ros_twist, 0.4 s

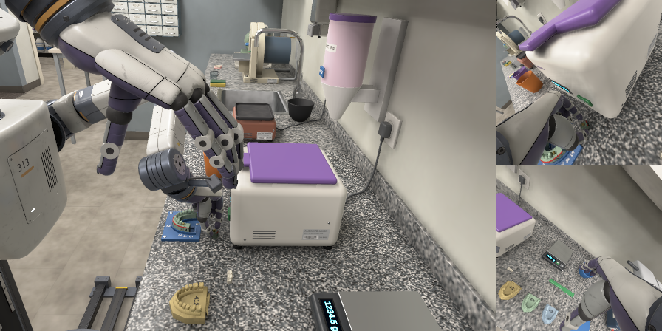R 474 -364 375, 0 0 -100, 100 0 0, 96, tips 15 -12 123, 21 106 124, 4 106 125, -13 107 122, -28 104 102. L 505 -16 27, 14 -9 -99, -50 -86 0, 9, tips 15 -30 124, 15 -64 126, 6 -43 74, -10 -40 66, -21 -39 59. Camera 527 -660 529, 7 89 -46, 100 -6 5

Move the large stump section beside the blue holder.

right_twist: {linear: {x: 0.000, y: 0.000, z: 0.000}, angular: {x: 0.00, y: 0.00, z: 0.00}}
right_gripper: {position: 0.096}
right_thumb: {thumb_x: 0.000, thumb_y: 0.000, thumb_z: 0.000}
right_index: {index_x: 0.000, index_y: 0.000, index_z: 0.000}
right_middle: {middle_x: 0.000, middle_y: 0.000, middle_z: 0.000}
right_ring: {ring_x: 0.000, ring_y: 0.000, ring_z: 0.000}
right_little: {little_x: 0.000, little_y: 0.000, little_z: 0.000}
left_twist: {linear: {x: 0.003, y: -0.001, z: -0.024}, angular: {x: 0.00, y: 0.00, z: 0.00}}
left_gripper: {position: 0.009}
left_thumb: {thumb_x: 0.000, thumb_y: 0.000, thumb_z: 0.000}
left_index: {index_x: 0.000, index_y: 0.000, index_z: 0.000}
left_middle: {middle_x: 0.000, middle_y: 0.000, middle_z: 0.000}
left_ring: {ring_x: 0.000, ring_y: 0.000, ring_z: 0.000}
left_little: {little_x: 0.000, little_y: 0.000, little_z: 0.000}
